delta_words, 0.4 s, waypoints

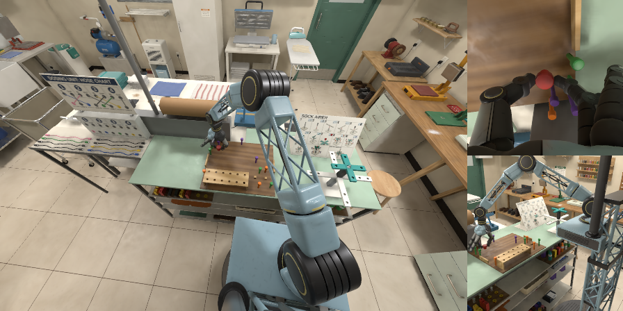R -107 869 708, 0 100 1, -94 -1 33, 30, tips 0 -28 175, 30 113 167, 0 25 178, -30 112 168. Base. Camera 1847, 0 81 59, 100 0 0

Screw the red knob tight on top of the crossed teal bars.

R right 87 up 47 near 32 ccw 7 close 14t500510497i500492505m500484494r500493504 B500500499
